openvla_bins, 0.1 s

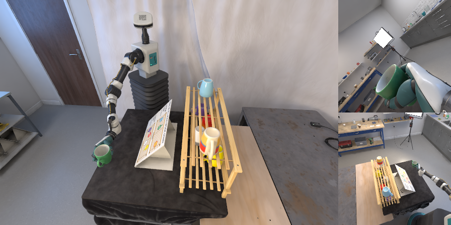R -374 250 887, 45 63 -63, -89 29 -34, 75, tips 14 4 125, 21 101 126, 3 87 126, -13 89 121, -28 91 109. Base. Camera 856, -2 -78 -63

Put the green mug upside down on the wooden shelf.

136 121 121 124 119 134 159 129 128 128 128 128 128 128 129 128 128 129 128 128 128 128 128 128 128
